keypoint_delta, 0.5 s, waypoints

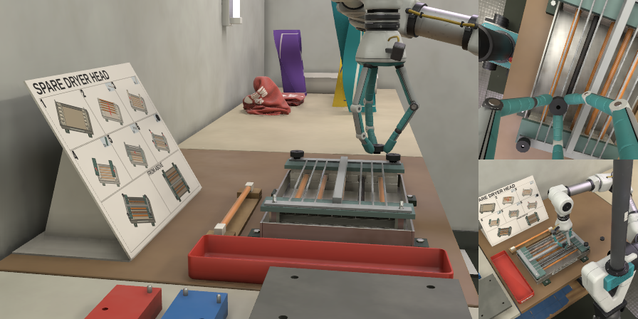R 245 219 1119, 0 100 -1, -92 0 39, 21, tips 0 -16 199, 14 8 199, -16 9 199. Camera 325, 0 21 98, 100 0 0

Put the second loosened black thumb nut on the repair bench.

R507506666464500491535500512t500512496i484493494m517490493
